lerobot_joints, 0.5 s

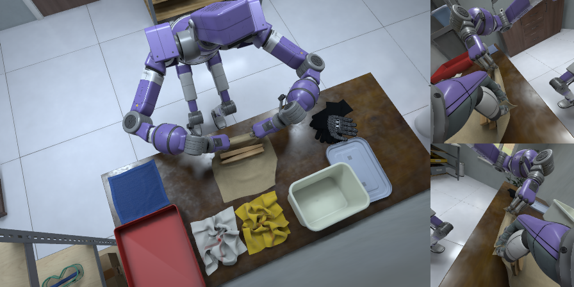R joints 100 41 -53 100 100 -84 -30, 487 -83 64, -16 2 -99, 7 100 1, 0, tips 16 42 123, 23 56 124, 6 54 124, -10 43 56. L joints 104 45 -60 100 105 -81 -32, 486 96 63, -16 -1 -99, -7 100 0, 0, tips 16 -38 123, 23 -53 124, 6 -53 124, -10 -43 56. Torso joints 264. Base. Camera 883 -234 1200, -33 11 -94, 33 94 0
{"right_j1.pos": 99.8, "right_j2.pos": 41.0, "right_j3.pos": -52.7, "right_j4.pos": 100.1, "right_j5.pos": 100.4, "right_j6.pos": -84.3, "right_j7.pos": -29.5, "right_grip.pos": 0, "right_thumb_x.pos": 15.9, "right_thumb_y.pos": 41.6, "right_thumb_z.pos": 122.7, "right_index_x.pos": 22.8, "right_index_y.pos": 55.6, "right_index_z.pos": 124.4, "right_middle_x.pos": 5.8, "right_middle_y.pos": 54.0, "right_middle_z.pos": 124.0, "right_ring_x.pos": -9.8, "right_ring_y.pos": 42.7, "right_ring_z.pos": 55.7, "left_j1.pos": 104.4, "left_j2.pos": 44.9, "left_j3.pos": -59.5, "left_j4.pos": 100.0, "left_j5.pos": 105.0, "left_j6.pos": -80.7, "left_j7.pos": -31.7, "left_grip.pos": 0, "left_thumb_x.pos": 15.7, "left_thumb_y.pos": -38.4, "left_thumb_z.pos": 122.6, "left_index_x.pos": 23.2, "left_index_y.pos": -53.0, "left_index_z.pos": 124.4, "left_middle_x.pos": 5.7, "left_middle_y.pos": -53.1, "left_middle_z.pos": 124.3, "left_ring_x.pos": -10.3, "left_ring_y.pos": -42.8, "left_ring_z.pos": 55.7, "t1.pos": 264.5, "forward.pos": 0.0, "left.pos": 0.0, "turn_left.pos": 0.0}

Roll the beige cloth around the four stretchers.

{"right_j1.pos": 104.9, "right_j2.pos": 32.4, "right_j3.pos": -54.1, "right_j4.pos": 80.4, "right_j5.pos": 104.4, "right_j6.pos": -92.9, "right_j7.pos": -35.3, "right_grip.pos": 0, "right_thumb_x.pos": 16.9, "right_thumb_y.pos": 50.9, "right_thumb_z.pos": 119.7, "right_index_x.pos": 22.0, "right_index_y.pos": 50.3, "right_index_z.pos": 122.5, "right_middle_x.pos": 5.7, "right_middle_y.pos": 50.3, "right_middle_z.pos": 122.4, "right_ring_x.pos": -9.8, "right_ring_y.pos": 42.4, "right_ring_z.pos": 55.7, "left_j1.pos": 108.3, "left_j2.pos": 35.9, "left_j3.pos": -60.4, "left_j4.pos": 80.6, "left_j5.pos": 109.4, "left_j6.pos": -90.0, "left_j7.pos": -37.3, "left_grip.pos": 0, "left_thumb_x.pos": 16.7, "left_thumb_y.pos": -46.6, "left_thumb_z.pos": 120.2, "left_index_x.pos": 22.2, "left_index_y.pos": -48.7, "left_index_z.pos": 123.0, "left_middle_x.pos": 5.4, "left_middle_y.pos": -48.2, "left_middle_z.pos": 122.0, "left_ring_x.pos": -10.3, "left_ring_y.pos": -42.8, "left_ring_z.pos": 55.6, "t1.pos": 264.5, "forward.pos": -0.2, "left.pos": 0.0, "turn_left.pos": 0.0}
